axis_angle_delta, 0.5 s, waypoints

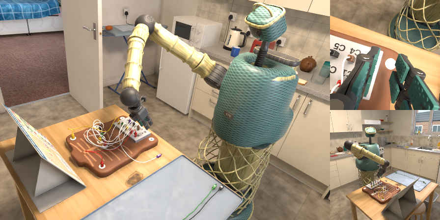R 581 -241 142, -53 -7 -84, -13 99 0, 27. Base. Camera 1241 535 846, -61 -60 -51, -75 65 12

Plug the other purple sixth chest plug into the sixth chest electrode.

position: 1.5 7.6 -2.2; rotation: -0.14 0.99 0.02 21.3; gripper: 3.0
base: 0.0 0.0 0.0
